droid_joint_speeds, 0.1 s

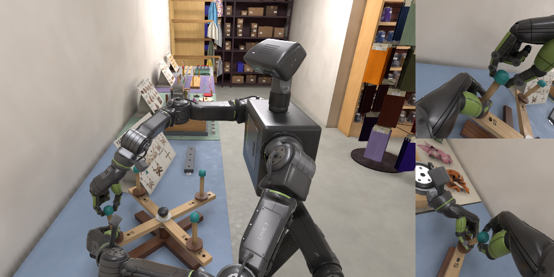R joints 92 -3 -92 69 -114 62 -133, 553 158 236, 1 1 -100, 85 52 1, 10, tips 14 30 124, 17 66 125, 7 45 63, -10 43 56, -22 42 51. L joints 38 44 -41 78 118 -47 3, 549 156 158, -19 -88 -43, -98 21 0, 0, tips 19 -38 123, 18 -51 124, 7 -45 63, -10 -43 56, -22 -42 51. Torso joints 464. Base. Camera 288 811 772, -4 -91 -42, -100 4 1

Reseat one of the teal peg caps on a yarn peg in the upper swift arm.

[-0.03, 0.00, -0.03, 0.00, -0.03, -0.03, 0.02, 1.00, 0.000, 0.000, 0.000, 0.000, 0.000, 0.000, 0.000, 0.000, 0.000, 0.000, 0.000, 0.000, 0.000, 0.000, 0.000, 0.02, 0.01, 0.00, 0.01, -0.01, -0.01, 0.03, 1.00, 0.001, -0.015, -0.010, 0.004, 0.002, -0.013, 0.000, 0.000, 0.000, 0.000, 0.000, 0.000, 0.000, 0.000, 0.000, 0.000, 0.000, 0.000, 0.00]
